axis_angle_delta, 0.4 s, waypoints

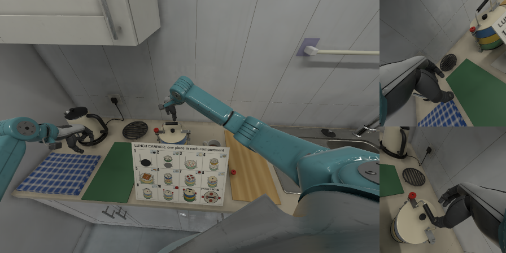R 602 -181 288, 1 0 -100, 100 2 1, 42, tips 15 18 125, 24 75 126, 6 75 126. L 609 208 262, 0 -1 -100, -82 57 0, 30, tips 15 -16 124, 15 -78 125, 6 -44 74. Base. Head -26 45. Camera 98 -36 723, 64 -31 -70, -44 -90 0

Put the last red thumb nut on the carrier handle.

right position: -7.5 -13.6 -1.7; rotation: -0.01 0.07 1.00 4.8; gripper: 4.2; thumb: 0.0 0.0 0.0; index: 0.0 0.0 0.0; middle: 0.0 0.0 0.0
left position: 0.0 0.0 0.0; gripper: 3.0; thumb: 0.0 0.0 0.0; index: 0.0 0.0 0.0; middle: 0.0 0.0 0.0
base: 0.0 0.0 0.0
head: 0.1 0.0
